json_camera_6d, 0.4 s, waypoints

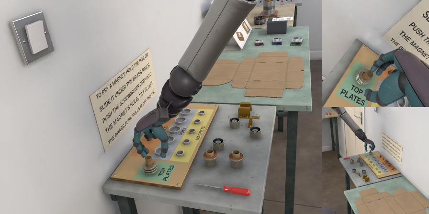R -20 123 873, 15 88 45, -92 -3 38, 38, tips 15 20 125, 24 73 125, 6 73 125, -10 40 66, -22 39 60. Base. Camera 554, -15 -88 -44
{"arm": {"position": [-0.020, 0.123, 0.873], "rotation": [-0.352, 0.472, -0.808, -0.923, -0.032, 0.383], "gripper": 0.038, "thumb": [0.015, 0.020, 0.125], "index": [0.024, 0.073, 0.125], "middle": [0.006, 0.073, 0.125], "ring": [-0.010, 0.040, 0.066], "little": [-0.022, 0.039, 0.060]}, "base": [0.000, 0.000, 0.000]}

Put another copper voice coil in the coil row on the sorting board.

{"arm": {"position": [0.153, 0.089, 0.848], "rotation": [-0.352, 0.473, -0.808, -0.923, -0.032, 0.384], "gripper": 0.032, "thumb": [0.015, 0.023, 0.124], "index": [0.024, 0.070, 0.125], "middle": [0.006, 0.070, 0.125], "ring": [-0.010, 0.040, 0.066], "little": [-0.021, 0.038, 0.059]}, "base": [0.000, 0.000, 0.000]}
